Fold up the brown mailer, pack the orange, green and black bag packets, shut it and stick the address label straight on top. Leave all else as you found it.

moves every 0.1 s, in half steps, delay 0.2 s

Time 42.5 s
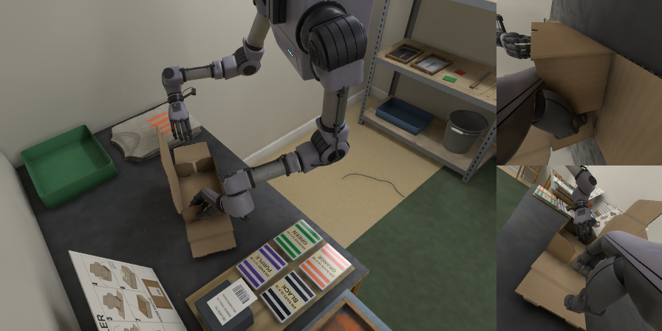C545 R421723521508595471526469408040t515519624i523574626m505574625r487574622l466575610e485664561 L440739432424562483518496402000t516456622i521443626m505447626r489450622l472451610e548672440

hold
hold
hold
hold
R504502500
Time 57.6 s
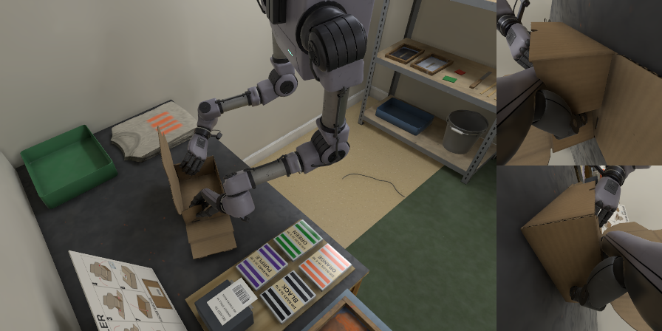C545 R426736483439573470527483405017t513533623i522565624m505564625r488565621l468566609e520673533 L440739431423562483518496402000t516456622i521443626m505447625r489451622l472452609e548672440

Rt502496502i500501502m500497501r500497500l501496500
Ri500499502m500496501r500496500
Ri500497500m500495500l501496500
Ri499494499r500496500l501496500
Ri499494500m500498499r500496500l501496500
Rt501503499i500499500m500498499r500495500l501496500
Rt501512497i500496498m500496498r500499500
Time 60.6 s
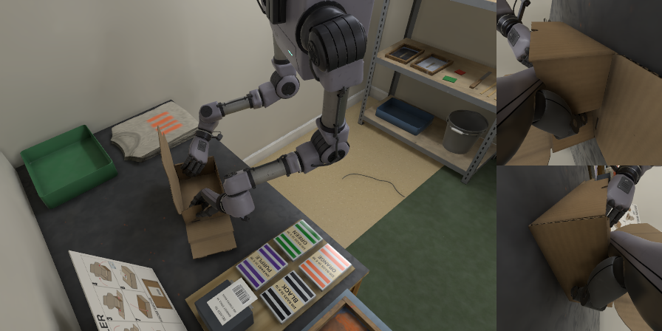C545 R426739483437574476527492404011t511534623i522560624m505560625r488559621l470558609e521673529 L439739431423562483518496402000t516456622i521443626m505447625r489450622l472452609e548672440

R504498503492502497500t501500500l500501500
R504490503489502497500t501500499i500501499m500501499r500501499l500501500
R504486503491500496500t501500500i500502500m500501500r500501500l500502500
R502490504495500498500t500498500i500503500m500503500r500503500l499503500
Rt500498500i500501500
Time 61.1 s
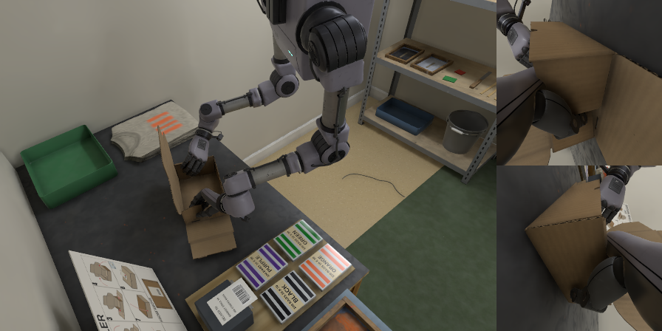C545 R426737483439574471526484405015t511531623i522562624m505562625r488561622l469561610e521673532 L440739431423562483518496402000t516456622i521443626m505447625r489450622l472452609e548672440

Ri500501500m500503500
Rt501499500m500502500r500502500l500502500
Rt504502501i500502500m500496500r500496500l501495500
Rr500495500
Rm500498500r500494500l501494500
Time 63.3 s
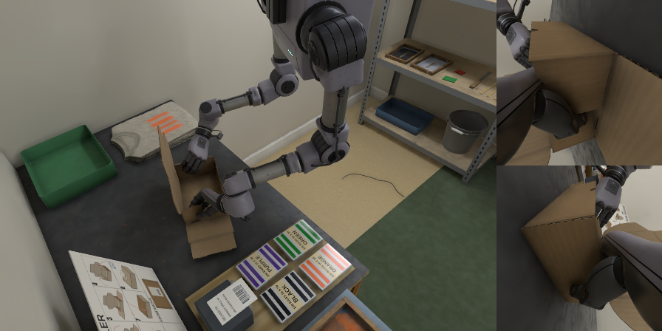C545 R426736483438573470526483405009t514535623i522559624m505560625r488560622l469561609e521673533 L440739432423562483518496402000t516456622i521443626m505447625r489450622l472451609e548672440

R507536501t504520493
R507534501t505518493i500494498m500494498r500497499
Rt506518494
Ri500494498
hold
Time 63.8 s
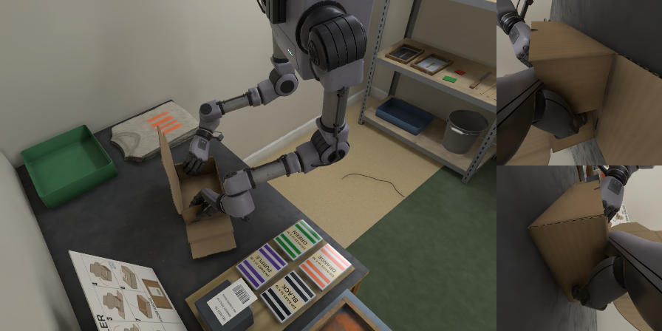C545 R426738483438573470526483405010t510536622i522560624m505561625r488562622l469562610e520673534 L439739432423562483518496402000t516456622i521443626m505447625r489450622l472451609e548672440

hold
R505522502502500499500t508527488i499489496m500491496r500495498
R505516502504500500500t509532485i499486495m500489496l500497499
R506510499504500500500t509533484
R506504499504500500500
R506500499504500500500m500489495l500498500
R505494497503500501500t508532484m500491496
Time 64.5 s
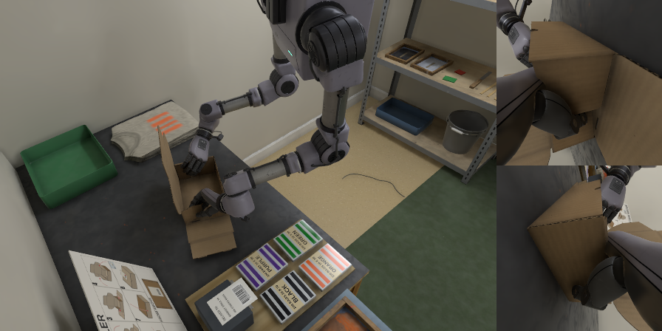C545 R426738484438573472526485404005t511538622i521557623m505559625r488561621l469562609e521673533 L439739432423562483518496402000t516456622i521443626m505447625r489451622l472452609e548672440

Rl500497499
R504496498500500500500l500496499
Rl500496499
R504500498r500496499l500497500
hold
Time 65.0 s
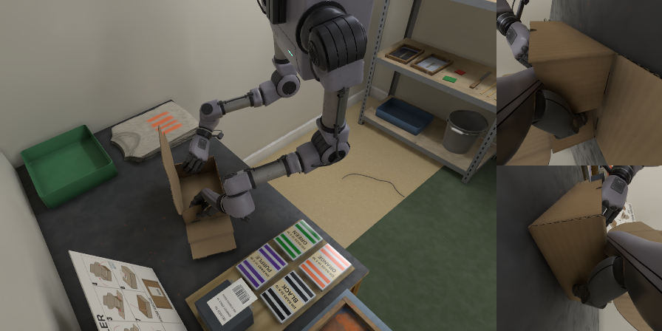C545 R427737484438574475526489404003t511539622i521556623m505558625r488560621l469562609e522673531 L440739431423561483518496402000t516456622i521443626m505447625r489451622l472452609e548672440

hold
R504506498500500500500l500496499
R505512497
R505516497500498500500
R505516497503498501500
R505522497
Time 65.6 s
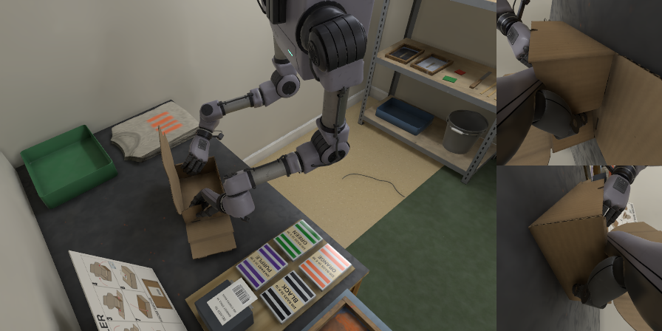C545 R426738484438574475526489404003t511539622i521556623m505558625r488560621l469561609e522673531 L440739431423562483518496402000t516456622i521443626m505447625r489451622l472452609e548672440

R508526498502500499500
R508526498502500499500i499488495m500490496r500496499l500498500
hold
hold
hold
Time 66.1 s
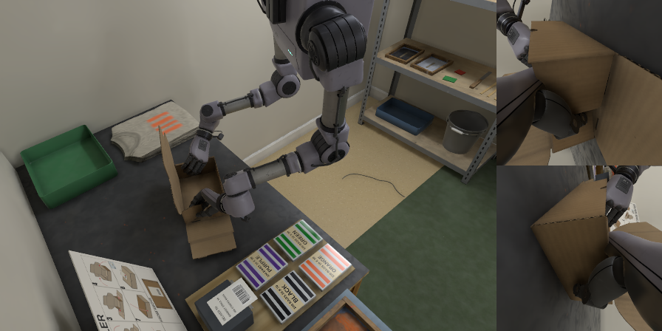C545 R427739484437574476526491404003t509539622i521557623m505558625r488560621l469561609e522673530 L439739432423562483518496402000t516456622i521443626m505447625r489451622l472452609e548672440

R506526499503500501500t509528486i499490496m500491496
R506528499t508523490i499493497m500493497r500497499
R506528499503498501500t508519492i500495498m500494497
Rt507516494i500496499m500495498r500498499
Rt507514495i500497499
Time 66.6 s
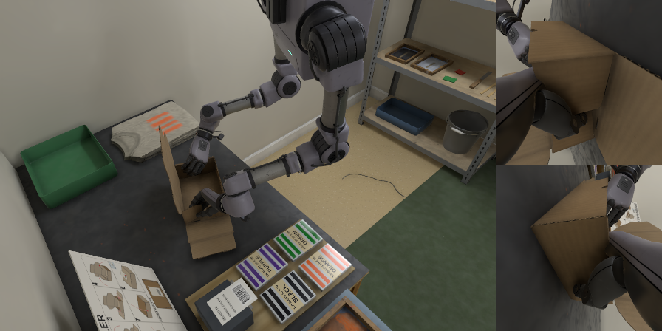C545 R426739484437574477526492404003t509539622i521557623m505558625r488560621l469561609e522673529 L440739432423562483518496402000t516456622i521443626m505447625r489451622l472452609e548672440

Rt507513496
Rt507512497i500498500m500496499r500499500
Rt506511497
Rt506514495i500497499 Lt503477488i498519492m500508496l500501499
R506516499504500503500t507525489i499491496m500492497r500497499 Lt501491496i499508497m500503498r500502499l500501500
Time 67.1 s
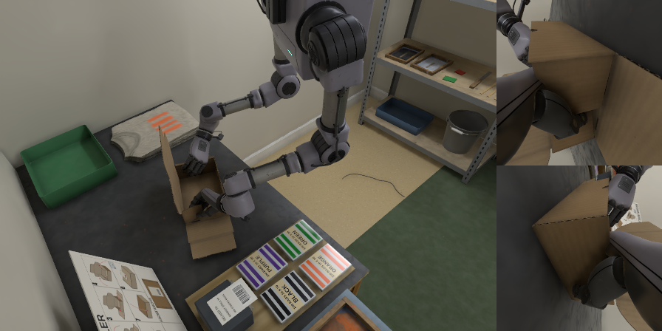C545 R426739484437575477526493404005t510538623i521557624m505558625r488560621l469561609e522673529 L440739432423562483518496402000t516456622i521443626m505447625r489451622l472452609e548672440

R506508499506502504500t508531485i499488495m500491496r500496499l500498499 Lt500501500i500499500m500499500r500499500l500499500
R506508499506502504500
R506508499t509531484i499487494m500489495 L507510501t500501500m500499500r500499500l500498500
Rr500496499l500499500 L529484499508500498500i500500499r500499500
L554452495515498490500t500501500i500499500m500499500r500498500l500498500
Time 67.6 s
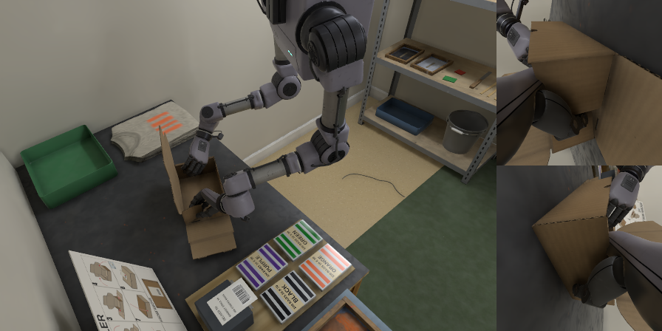C545 R426739484437575480526496403003t511539622i521557623m505558625r488559621l469560609e522673527 L439739432423562483518496402000t516458622i521441627m505446626r489449622l471451609e548672440

Rt508531484 L558432486519498484500t499505500i501495499m500494499r499494500l499495500
L543432478519500479500t499512501i501493499m500490499r499489499l497485501
L524440468520502474500t499518501i501491499m500488500r499484498l497484500
L512448462519506472500t500516502i501491500m500489501r499485499l497484500
L503454458519508472500t500511501i501491500m500490500r499489500l498490499
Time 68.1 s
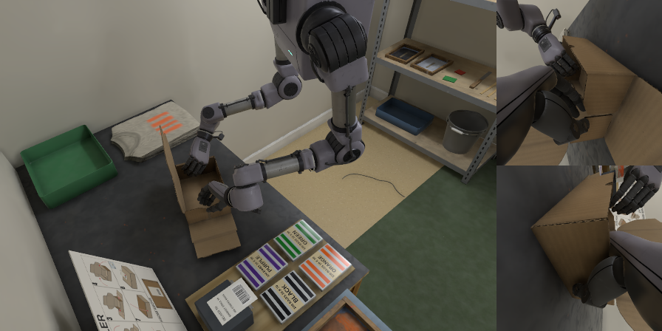C545 R427739483436574480526496403003t511539622i521557623m505558625r488559622l469560609e523672527 L451725429433574492519507402015t515467623i522436625m505438625r488440622l469440610e558671438

L502460456521508471500r499494501l498492500
L501468450520506469500t500502500
L502478447519506470500m500499500
L503494440517504471500
L503508436516504469500
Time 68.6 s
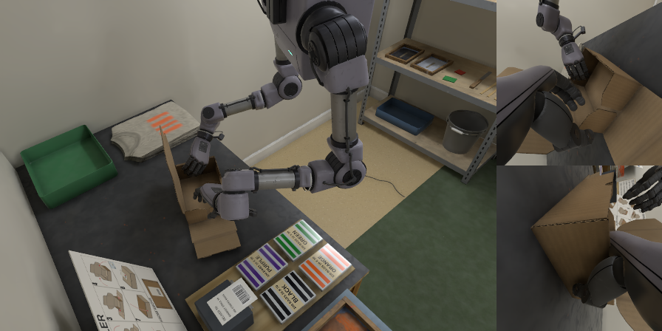C545 R427739483436574481525497403003t510539622i521557623m505558625r488559622l469560609e523672527 L453716419452587508517519403040t515481624i523426625m505426625r487426622l466425610e554672415

Ri499487495r500495498 L503524427515502468500
L503534422515502468500
L506540419515502468500
L503538422514500470500
L503526449508500480500
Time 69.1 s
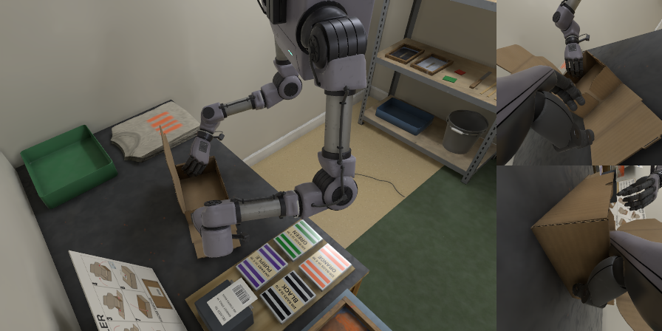C545 R427739483436574481525497403003t510539622i521557623m505558625r488559621l469560609e523672527 L456720400481595525521529407041t515481624i523425625m505426625r487426622l466425610e542667394

hold
L502502499499500498500
hold
L501506502
L513532509500496500500
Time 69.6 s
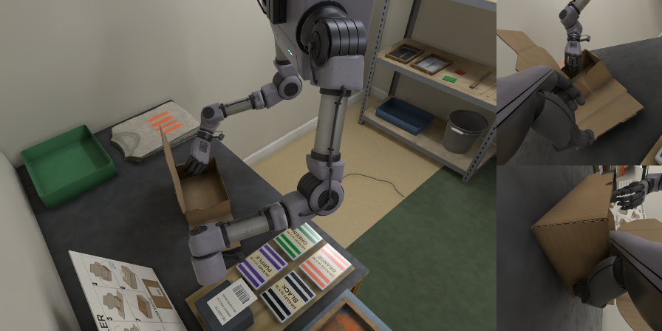C545 R427739483436574481525497403003t510539622i521557623m505558625r488559621l469560609e523672527 L457724391492595530525531408041t515481624i523425625m505426625r487426622l466425610e532664387

L523564515500494500500
L521570519500494500500
L507556519
L497532520
L493514526
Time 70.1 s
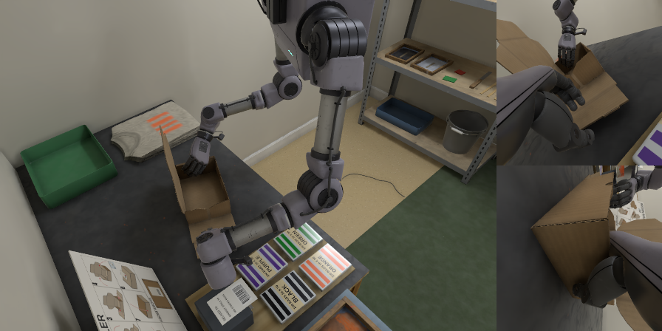C545 R427739483436574481525497403003t510539622i521557623m505558625r488559621l469560609e523672527 L460736394491595530528531409041t515481624i523425625m505426625r487426622l466425610e533666391

L490490530502500499500
L494474532504500500500
L496460531505500502500
L496456531505500502500t500499500
L495456530
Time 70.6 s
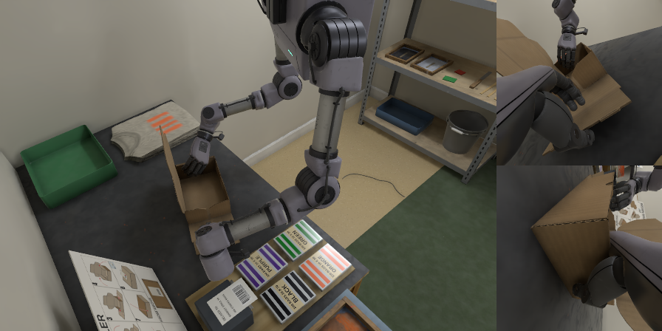C545 R427739483436574481525497403003t510539622i521557623m505558625r488559621l469560609e523672527 L458736400491595531528533410041t515482624i523425625m505426625r487426622l466425610e532667395

L494456532503500501500
L493458535500500500500t501498500
L492460538497500499500t501497500
L492462542495500498500
L491466545494500496500t501496500
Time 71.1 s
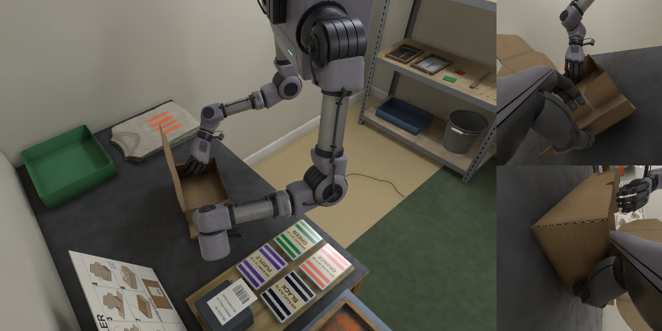C545 R427739484436574480525496403003t510539622i521557623m505558625r488559621l469560609e523672527 L456723410490594532528534410042t515483624i523425625m505426625r487426622l466425610e537669398

L489470548492500497500
L488472551492500497500t501495500
L490478550495500498500
R503506501500500500500 L489480553495500498500
L489486553
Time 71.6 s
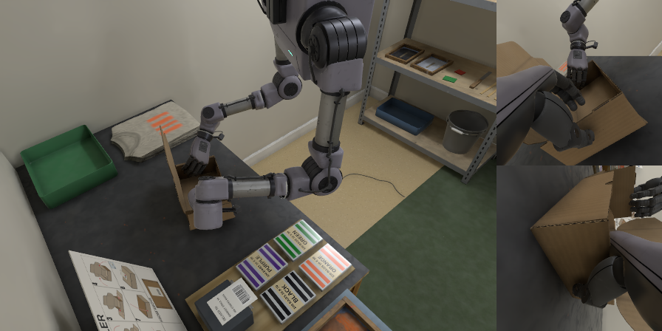C545 R427739484436574480526497403003t510539622i521557623m505558625r488559621l469560609e523672527 L453714421492596526528527408041t515481625i523425625m505426625r487426622l466425610e537672410

L488492556497500499500
L487498554
L488498551
L499494512503500501500
L513490464506500504500i500501500m500501500r500502500
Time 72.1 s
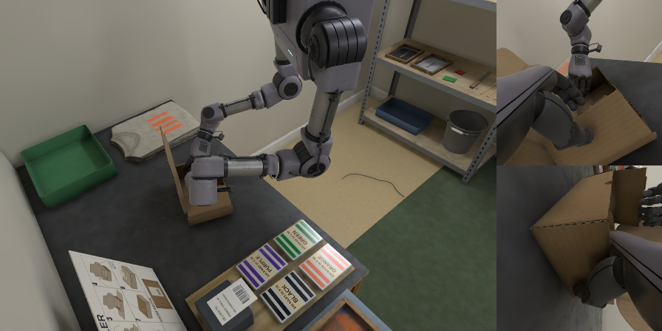C545 R427739484436574480526497403003t510539622i521556623m505558625r488559621l469560609e523672527 L450712435493597523529524407039t515479625i523425625m505426625r487426622l466425610e532673427

L520492425505496513500i500500501m500500501r500503500l501503500
L523494408504492525500t500493499i500503500m500501500r500505500l501505500
L523498401505490531500t500492498
L522502399504490534500t500501500m500502500r500499500l500500499
L521510395504488534500l500498500
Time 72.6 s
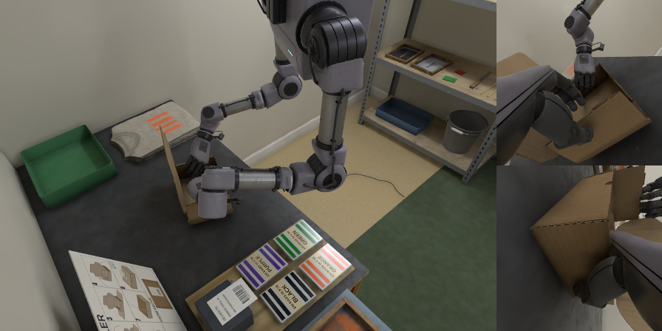C545 R427739484436574480526497403003t510539623i521556623m505558625r488559621l469560609e523672527 L453710422480595526528531409034t515476624i523427626m505426625r487430622l467428610e541672414

L522518397506488533500
L520520398507488532500l500499500
L520520398507488530500
L512512436503492519500
L503504476
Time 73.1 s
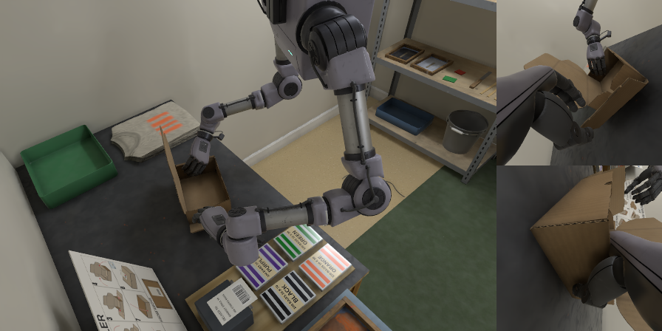C545 R427739484436574480526497403003t510539623i521556623m505558625r488559621l469560609e523672527 L457712395450583526527543414035t515478624i523428625m505428626r487428622l467427609e558659382

hold
L501500502500500500500
L501504502499498503500t500499500i500501500m500501500r500501500l500501500
L503520501497492513500
L504542503497488521500
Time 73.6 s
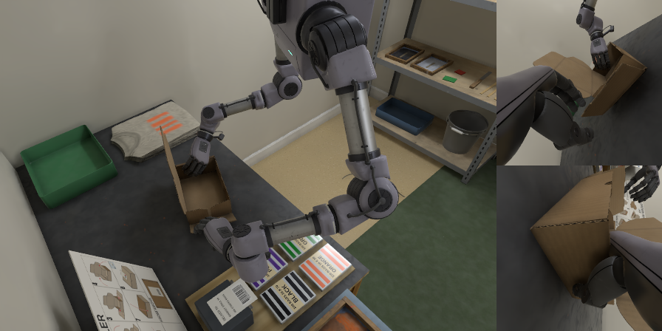C545 R427739483436574480526497403003t510539622i521556623m505558625r488559621l469560609e523672527 L458713389445580525526545415035t515478624i523428625m505428626r487428622l467427609e559655377

Rt510532483i499488495m500490496 L502554513497488520500
L495554525500492513500t500502500i500498500m500499500r500499500l500499500
L490538537509496509500t499505500i500495500m500495500r500495500l499495500
L487518545517500507500t500506500i501494500m500494500r499494500
L485504550522500507500t500504500l499496500
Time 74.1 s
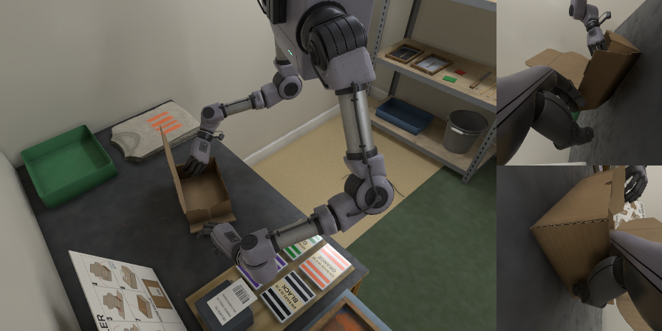C545 R427739484436574480526497403003t511539623i521557623m505558625r488559621l469560609e523672527 L457724392432571520527549417035t515478624i523428625m505428625r487428622l467427609e560660383

L485498550524500508500t500501500i500500501m500499500r500500499l500500501
L485498550523500506500t500503500i500498500m500497500r500498500l499498500
L484498553521500505500i500497500m500496500r500497500l499497500
L484500553515500503500
L486502552510500502500m500497500
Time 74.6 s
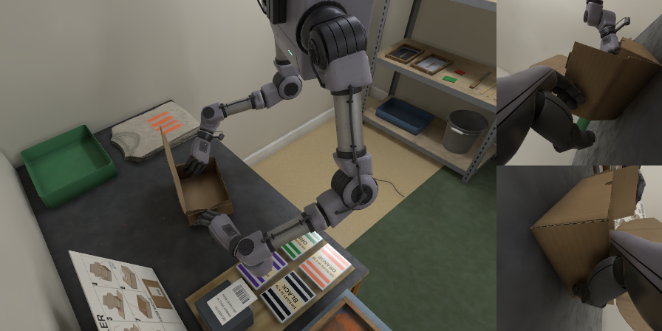C545 R427739484436574480526497403003t511539623i521557623m505558625r488559621l469560609e523672527 L453725405428562532523564427045t515483624i523424626m505423625r487423621l466423610e554665392

L485502555505500502500m500500499
L483504556m500501500
L485506555
L486506552
L491506536
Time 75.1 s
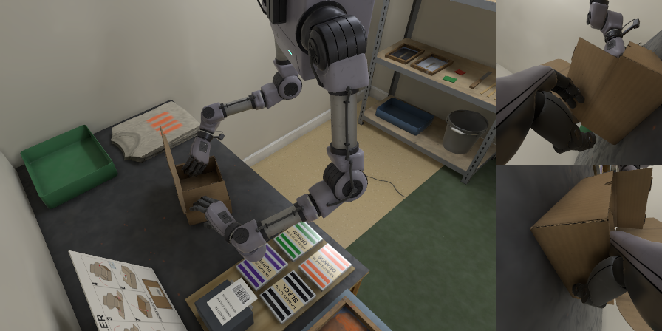C545 R427739483436574480526497403003t511539623i521556623m505558625r488559621l469560609e523672527 L448725420426557537522571433050t515485624i523422625m505420625r486420622l465420610e551669402

Li500495501
hold
hold
L496506513487498497500
L490508525476496497500t500498500i500501500m500502500r500502500l500501500
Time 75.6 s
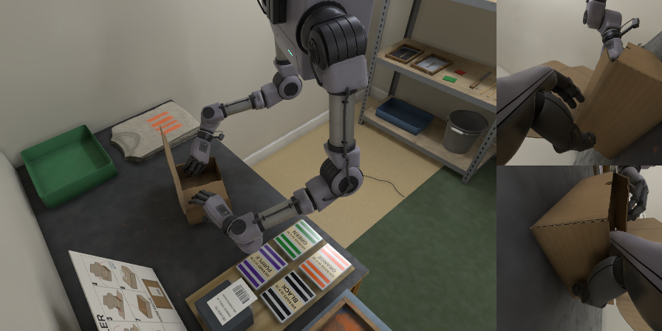C545 R427739484436574480526497403003t511539623i521556623m505558625r488559621l469560609e523672527 L446725426426557537521571433051t515485624i524419626m505420625r486420622l465420610e550671408

L489508528470496498500t500499500i500500499m500501500r500503500l501503500
L492508520470496498500t500492499i500504499m500502499r500505500l501505500
L494510514470496495500
L495510512470498493500t500493499i500504500m500502500r500503500l501503500
L495512507470500493500i500504500m500502500r500502500l500502500
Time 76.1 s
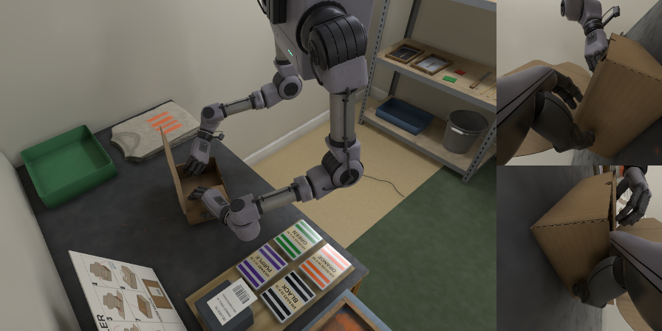C545 R427739484436574480526497403003t511539623i521556623m505558625r488559621l469560609e523672527 L444727431427565522525555420045t515481624i523420625m505422625r487424622l466424610e552672417

L496514506471500492500t501495500r500502500l500502500
L496514506471498492500i500503500m500502500r500502500l500502500
L497516504470498490500t502495500m500502500r500502500l500502500
L498520501472500489500t502494499i500503500m500502500r500502500l500502500
L500522500474502489500t502493499i500504500m500503500r500502500l500502500
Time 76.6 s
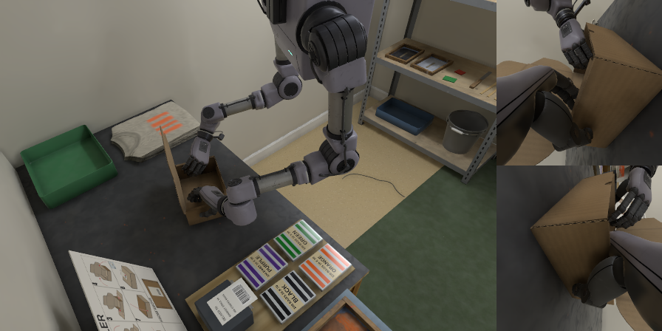C545 R427739484436574480526497403003t511539623i521556623m505558625r488559621l469560609e523672527 L443730431432573502529530409039t514478624i523424625m505425625r487428622l466427610e552672429

L503522496474500489500t501492499i500505500m500503500r500502500l500502500
Rt508532483l501498500 L504522494472500489500t501492499i500505500m500503500r500502500l500502500
L503516496481500494500t501492499i500506500m500503500r500503500l501503500
Lt501493498i499507499m500504499r500503500
Rl501497499 L502504499t501492498i499507499m500504499r500503500l501503500
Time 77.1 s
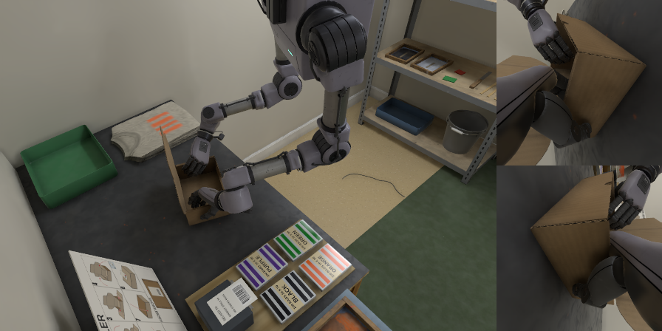C545 R427739484436574480526497403003t510539622i521557623m505558625r488559621l469560609e523672527 L443735430439577485530505405027t515471623i523428625m505429625r487431622l467430610e549672440

Lt501490498i500507499m500504500r500503500l501503500
Lt501490498i500507499m500503500
L501502502502500499500t502489497i499508498m500503500r500502500l500502500
L502502499507500501500t502486496i499510498m500504499r500502500l500502500
Rl501498500 L502502499511500503500t502485496m500504499r500502500l500502500
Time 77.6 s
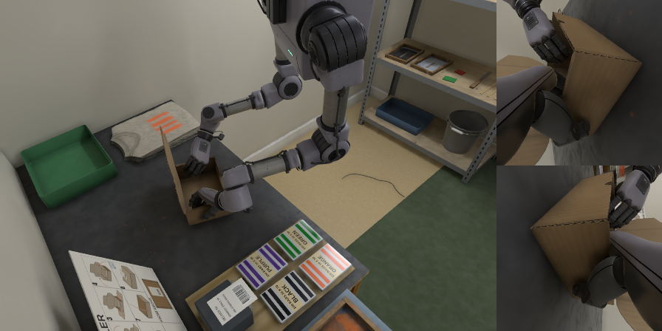C545 R427739484436574481526497403003t510539622i521556623m505558625r488559621l469560609e523672527 L443736429439578484530504405020t515468623i522432625m505434624r488435622l468434610e548672441

L503502496513500504500t502484495i499511497m500505499
L503502496513500504500t503483494i499512496m500506498r500502500l500502500
L503502496513500504500t504482494i499513497m500507498r500503499
Rt509532483l501497499 L504502498513502504500t504481494i499513497r500504499
L502502499510502502500
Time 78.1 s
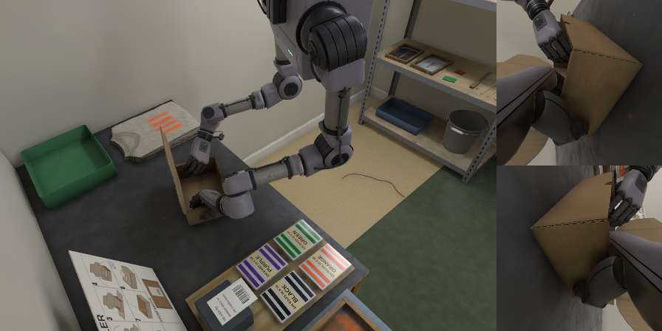C545 R427739484436574480526497403003t510539622i521556623m505558625r488559621l469560609e523672527 L444736429437577491530514406017t514466623i522433625m505435625r488437622l469437610e550672436

L502502499t505479493i499514496m500509497l500501500
Lt505478492i499514495r500505498
hold
Lt506477491i499515495m500510496
Lt506476490i499516495
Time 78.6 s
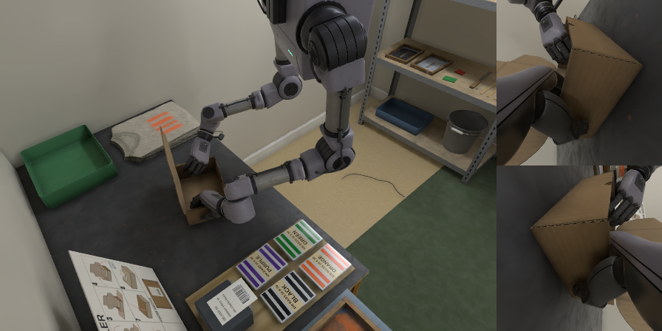C545 R427739484436574480526497403003t510539623i521556623m505558625r488559621l469559609e523672527 L444736429436576495529519406016t513466623i522434625m505435625r488437622l469438610e550672433

Lt505481493i499512496m500508497r500504499
L502502504498498505500t501493498i500504499m500503499r500501500
L504502507496498509500t500501500i500499500m500499500r500499500
L505502506496498506500l500499500
Lt501500500i500499500m500499500r500499500l500498500
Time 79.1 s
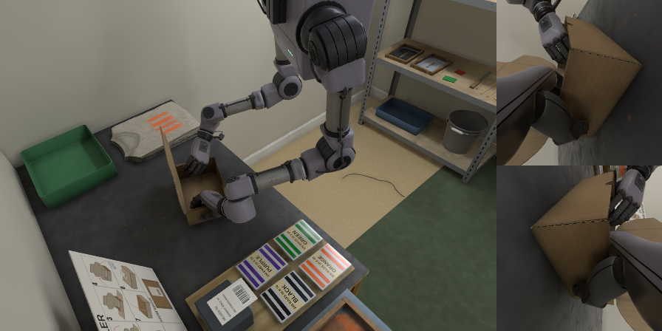C545 R427739484436574481526497403003t510539623i521556623m505558625r488559621l469559609e523672527 L444736429434575493530518406018t513467623i522434625m505435625r488436622l469438610e551672433

Lr500499500
Lt503496499i500504499m500502499r500502500l500501500
Lt504481495i499511497m500506498r500503500l500501500
Lt506469487i499518494m500510496
Lt506465484i499518494m500510496
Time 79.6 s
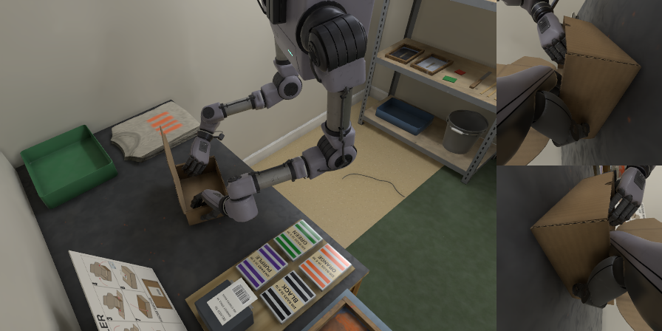C545 R427739484436574481526497403003t510539623i521556623m505558625r488559621l469559609e523672527 L444736430433574492530517406021t513469623i522432625m505434625r488436622l469437610e552672434

Li499518494r501507498l500501500
Lt506468485
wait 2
Lt505475490i499513496m500507498r500505498
Lt501491497i500505499m500502499r500502499
Lt500501500i500499500m500499500r500499500
Ll500499500
Li500499500m500499500r500499500l500498500
Lt500499500i500499500m500499500r500499500
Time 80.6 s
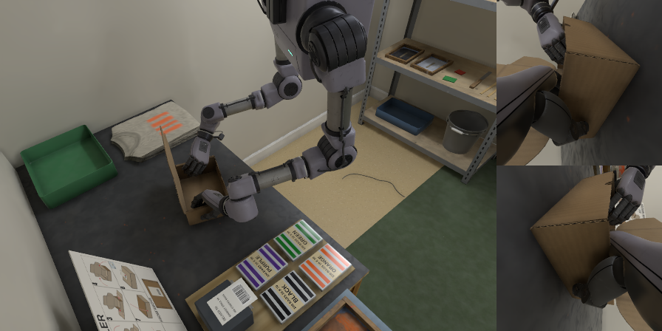C545 R427739484436574480526497403003t510539623i521556623m505558625r488559621l469559609e523672527 L444736429433574492530517406019t512468623i522434625m505435625r488437622l469439610e552672434

Lt501501500i500498500m500497500r500497500l499497500
hold
L500502500498500501500t501500499
L501504497496500500500
L503506496490500498500i500501499m500501500
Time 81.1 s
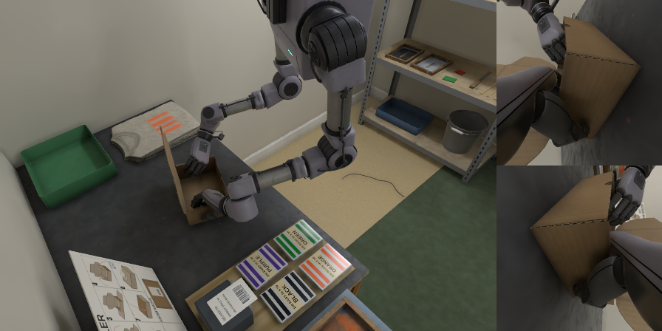C545 R427739484436574480526497403003t510539623i521556623m505558625r488559621l469559609e523672527 L444736430433574492530518406025t512471624i523430625m505432625r488434622l468435610e552672434

L504508495489500497500
L504508495489500497500t502503501i500501500m500499500l499498500
L504506495492500497500t502498500i500503500m500501500r500502499l500499500
Lt502492498i499506499m500503499
Lt502486497i499509499m500505499r500503499l500501500
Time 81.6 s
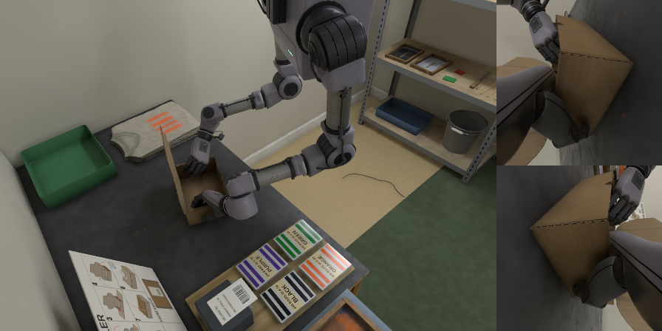C545 R427739484436574480526497403003t510539623i521556623m505558625r488559621l469560609e523672527 L445737429434574487530511405026t513470623i523429625m505431625r488434622l468434610e552672437

Lt502486496i499510498
Lt503477490i499517495m500508497r500504499
Lt504471486i498521493m500510496r500505499
Lt504471486i498522493m500511496
Ll500502500
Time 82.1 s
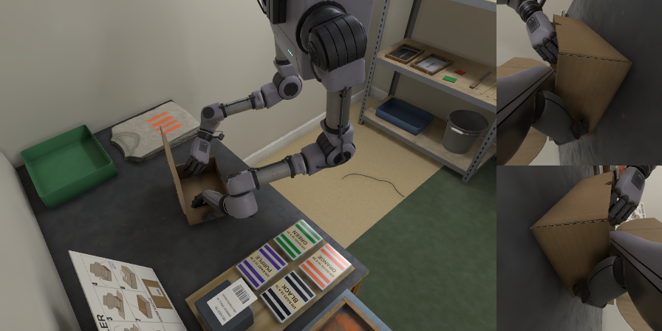C545 R427739484436574480526497403003t510539622i521556623m505558625r488559621l469560609e523672527 L445737429434574486530509405019t515465622i523430625m505432625r488435621l468434610e552672438

L503500496503500501500t504471486m500511496r500506498
L503498496507500501500
L503496496508500503500
L501494497508500503500
L502496499505500502500t505471485m500510497l500501500
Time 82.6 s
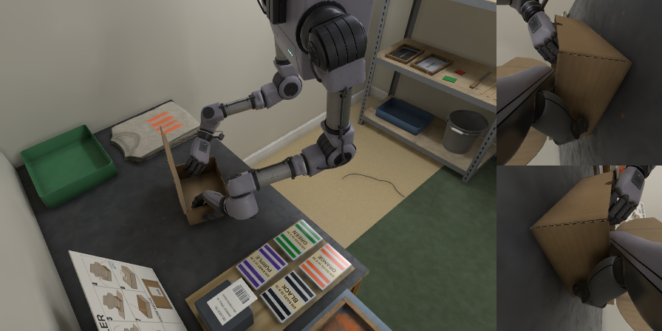C545 R427739483436574480526497403003t510539623i521556623m505558625r488559621l469560609e523672527 L445737429434574488530511405015t515463622i522433625m505434624r488436621l468436610e552672436

Lt505471486i499516495l500504499
hold
hold
Li499513496r500505499l500503499
Li499511496m500506498
